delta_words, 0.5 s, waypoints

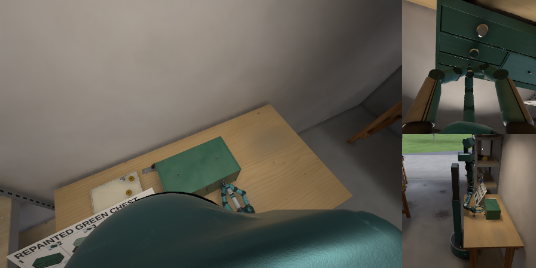R 112 757 221, -43 0 90, -87 -26 -41, 13, tips 0 -13 151, 14 8 152, -12 7 152. Base. Head -26 57. Camera 876, 0 84 54, 100 0 0

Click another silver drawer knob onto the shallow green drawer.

R left 3 away 9 ccw 2 open 10t500525484i466480471m533482473 B500500500
